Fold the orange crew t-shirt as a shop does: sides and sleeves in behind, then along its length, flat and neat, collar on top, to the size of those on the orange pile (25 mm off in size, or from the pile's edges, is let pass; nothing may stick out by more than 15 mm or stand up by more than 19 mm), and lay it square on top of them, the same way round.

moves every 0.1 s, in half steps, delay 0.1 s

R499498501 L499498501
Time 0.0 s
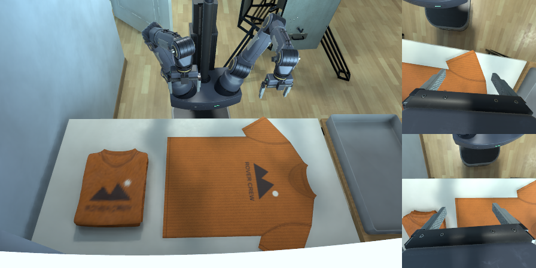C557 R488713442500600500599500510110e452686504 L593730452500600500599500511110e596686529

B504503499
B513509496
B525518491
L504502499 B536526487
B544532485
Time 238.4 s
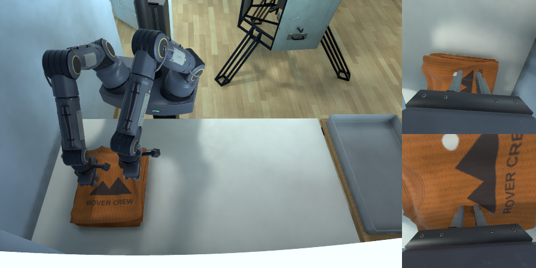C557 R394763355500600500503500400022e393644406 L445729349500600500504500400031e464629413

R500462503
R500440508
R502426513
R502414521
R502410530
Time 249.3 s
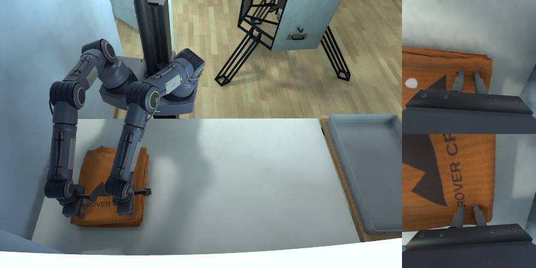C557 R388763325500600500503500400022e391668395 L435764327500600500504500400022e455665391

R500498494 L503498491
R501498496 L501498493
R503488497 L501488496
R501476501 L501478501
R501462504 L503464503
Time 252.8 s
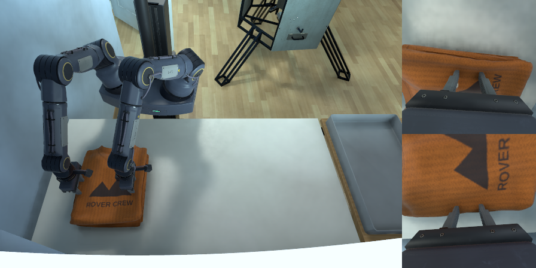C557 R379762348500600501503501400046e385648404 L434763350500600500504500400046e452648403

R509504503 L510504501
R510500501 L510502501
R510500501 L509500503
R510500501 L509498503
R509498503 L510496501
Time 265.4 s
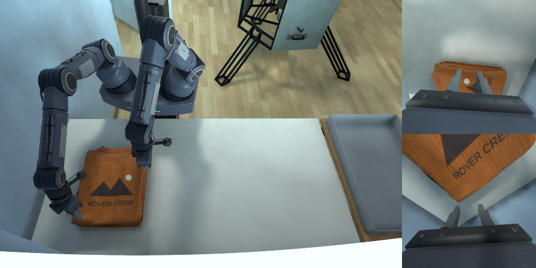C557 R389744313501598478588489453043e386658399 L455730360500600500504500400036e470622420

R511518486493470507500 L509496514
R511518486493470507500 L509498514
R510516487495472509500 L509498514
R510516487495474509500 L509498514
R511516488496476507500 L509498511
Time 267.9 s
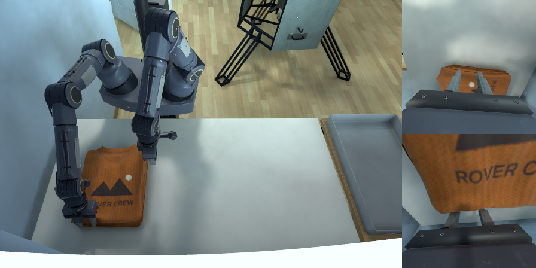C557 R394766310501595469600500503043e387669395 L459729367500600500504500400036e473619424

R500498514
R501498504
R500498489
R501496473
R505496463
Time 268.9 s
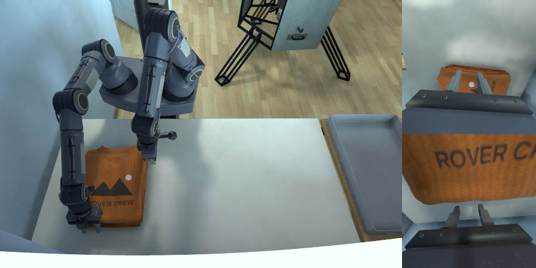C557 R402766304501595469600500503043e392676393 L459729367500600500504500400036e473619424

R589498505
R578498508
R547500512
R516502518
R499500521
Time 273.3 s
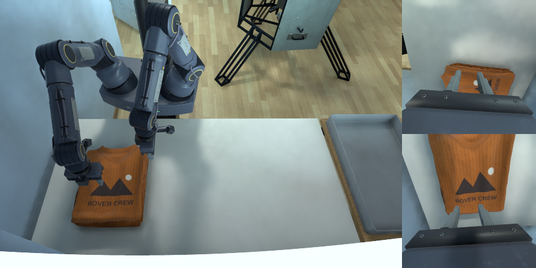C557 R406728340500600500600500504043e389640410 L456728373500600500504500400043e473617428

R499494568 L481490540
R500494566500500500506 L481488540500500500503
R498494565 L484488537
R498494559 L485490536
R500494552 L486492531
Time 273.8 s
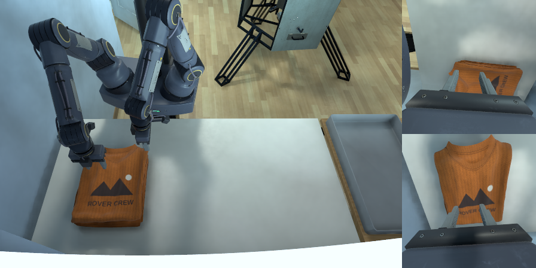C557 R405727357500600499600500503049e386629421 L451725382500600500504500400048e474614435

R499494541 L489494526
R498496526 L495496514
L499498507
R501500501
hold
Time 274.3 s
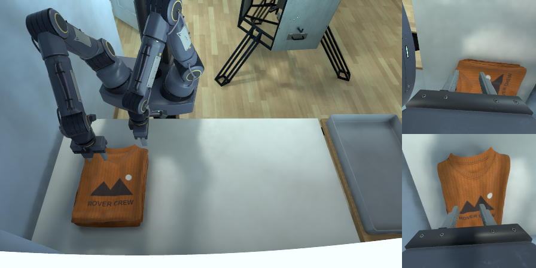C557 R405727364500600499600500503049e384624426 L449724386500600500504500400048e474613439

hold
R500498503
R503506508500500500519
R507524515
R512540522500500500540
R513552527
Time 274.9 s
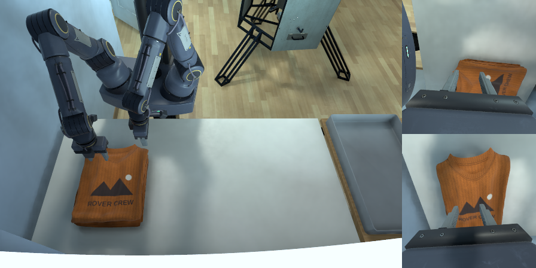C557 R406729365500600500600500503049e384625426 L449724386500600500504500400048e474613439

R513560529500500500540
R515568531500500500526
R513568529
R509566525
R507562521
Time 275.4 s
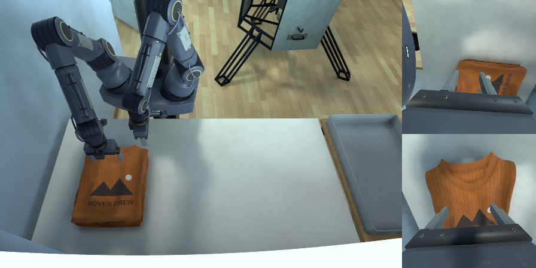C557 R409745372500600500600500503100e388628421 L449724386500600500504500400048e474613439

R506554517
R503544511
R503536506
R500532503
R500528500
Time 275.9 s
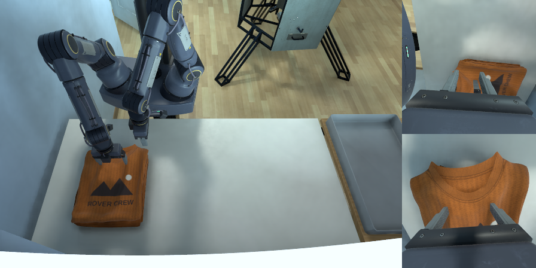C557 R410759375500600500600500503100e392635414 L449724386500600500504500400048e474613439

R500520503
R501510501
R500494503
R499474501
R494454492500500500492
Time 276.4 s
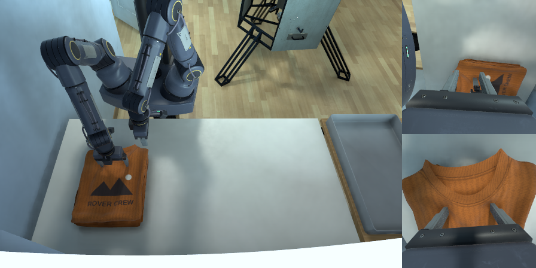C557 R410763375500600500600500503100e393637412 L449724386500600500504500400048e474613439

R485444472
R476452455500500500485
R473468447
R473482441500500500488 L499506496
R473490435 L494518486
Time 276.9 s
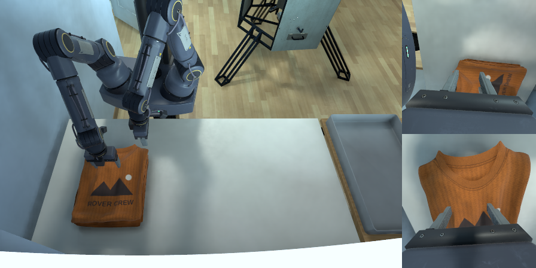C557 R406752367500600500600500503085e388634415 L449724386500600500504500400048e474613439

R475494434500500500492 L490532479e467518471
R472494428 L487542473e461524463
R473496427500500500493 L485550472e461530457
R473496427 L484554471499500501500
R476496427500500500494 L485558472
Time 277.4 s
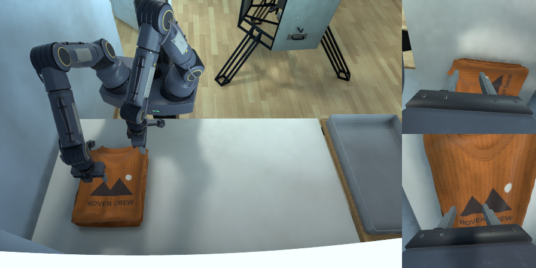C557 R399750349500600500600500503061e384643408 L447733380500600501504501400048e467618431

R479496430 L484558473
R482502430497500500497 L485558478
R484508430 L485556480
R485518432 L488550483
R487526432 L490544487
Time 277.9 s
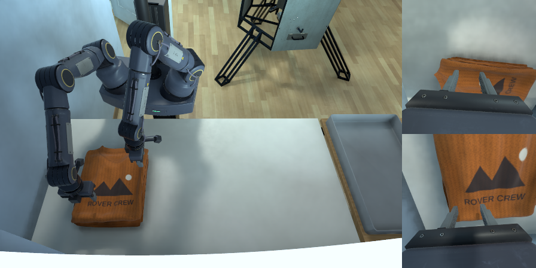C557 R393751329500600500600500503052e384657400 L442749373500600500503500400048e459628419

R490534446 L491538492
R498536470 L497536497
R500532492499500501497 L501532501
R501526501 L500526503
R500520503 L499520504
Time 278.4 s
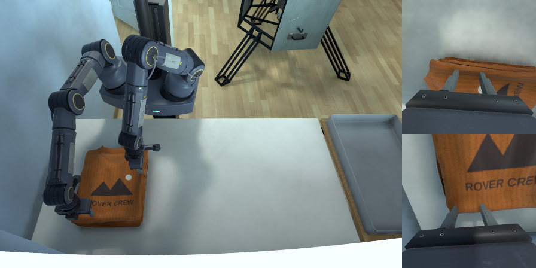C557 R392759318500600500600500504052e387677393 L441759371500600500504500400048e456635412

R500512503 L499512501
L501506501
hold
hold
hold
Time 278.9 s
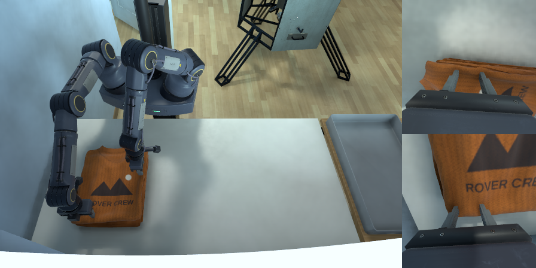C557 R392763318500600500600500503049e387679393 L441763371500600500504500400048e455637410

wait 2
R500480503 L501480501e497490511
R501460504 L501458501
R504442504 L503442503
R506440508500500500503 L507440501500500500504
R510434510 L516436498
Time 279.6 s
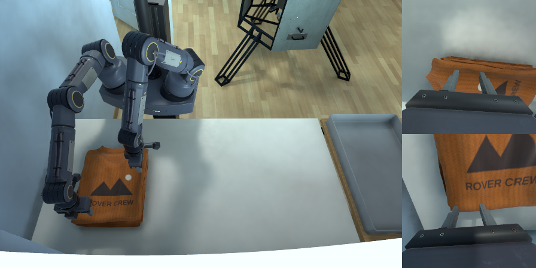C557 R392754319500600500600500503049e387674394 L441754371500600500503500400048e456633414

R517432517500500500509 L523432497500500500510
R527432523 L535432495
R535438530500500500506 L544436492500500500516
R540442533 L548442488
R543446536501500499506 L552448486501500499505e534480513
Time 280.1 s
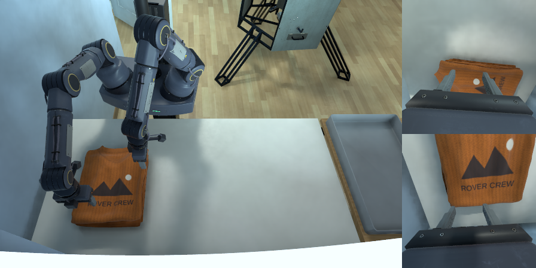C557 R398738324500600499600500503064e388659399 L449737369499600500504500400064e466623421

R542458535 L548458488
R536468529 L541466489
R522480518 L528480494
R507492510 L511492500
hold
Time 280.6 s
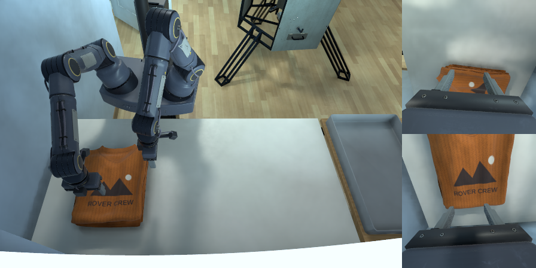C557 R406729330500600500600500503070e391648404 L459729367500600500504500400069e474619424

hold
R500492520500500500504 L497494514497500500505
R499488541500500500511 L496490524499500501512
R498484559 L495486534500500500500
R499484568500500500510 L495484537500500500521
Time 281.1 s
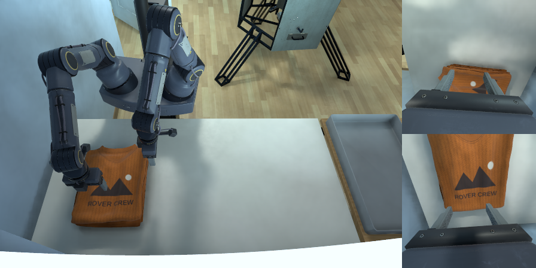C557 R406728335500600500600500503081e390644407 L458728369500600500503500400069e475617426

R499482576 L494482541
R499480582500500500508 L495480545500500500512
R500478583 L494480547
R499480582501500501507 L495480545500500500507
R499482576 L495482543
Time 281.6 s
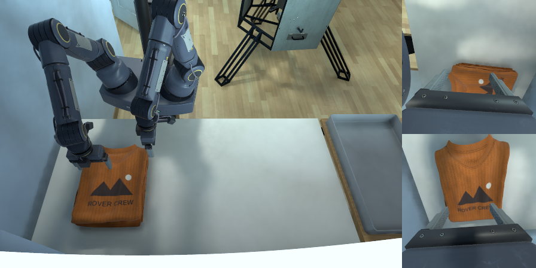C557 R406723355500600500600500504104e385629420 L457723380500600500503500400105e478613435

R499482571500500500505 L495484540501500499505e506490531
R500484561 L495486534
R500488552 L496488527500500500500
R501494531 L500492517
R500496511
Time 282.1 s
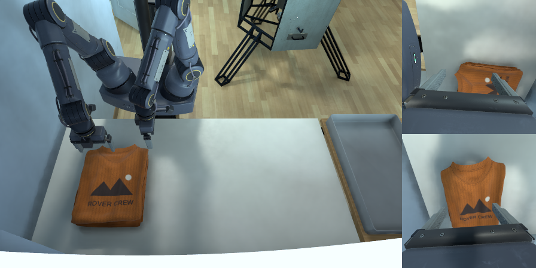C557 R405720371500600499600500504110e382620433 L456719389500600500503500400110e481610443

hold
hold
hold
hold
hold
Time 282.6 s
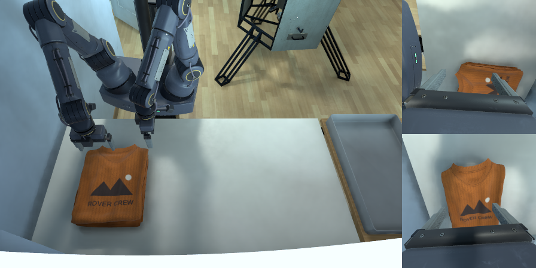C557 R405720371500600500600500504110e382620434 L456719389500600500503500400110e482610443

hold
hold
hold
hold
hold
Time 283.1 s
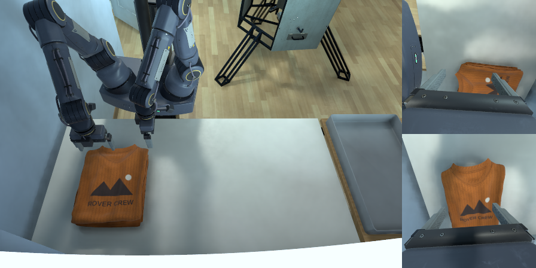C557 R405720371500600500600500504110e382620434 L456719389500600500503500400110e482610443

done
